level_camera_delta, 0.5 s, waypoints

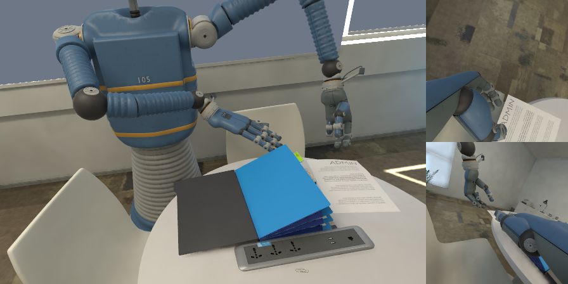R 112 618 967, 31 95 1, 81 -25 -53, 46, tips 92 165 119, 47 229 154, 8 245 163, -30 230 156. L 500 566 915, -33 46 -82, -46 -84 -29, 52, tips 27 -36 198, 42 -113 200, 11 -113 200, -18 -65 106. Camera 1388, -3 51 86, 100 7 0

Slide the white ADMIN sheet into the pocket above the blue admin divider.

R500500500500501500499t500500500i500500500r499501500 L521532508473471509499t500499500i500500500m500500500r500500501
